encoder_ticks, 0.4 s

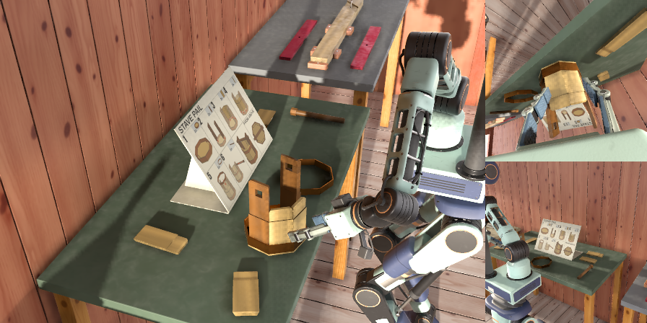R joints -80 46 9 87 -54 78 140, 268 480 933, 71 -29 -64, 41 91 5, 77. Torso joints 320. Base. Camera -2 1505 1856, 32 -76 -57, -93 -37 -3
1136,2567,2147,3040,1432,2939,3643,77,320,0,0,2048

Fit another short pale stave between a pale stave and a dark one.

1249,2644,2192,2801,1604,2947,3575,77,320,0,0,2048
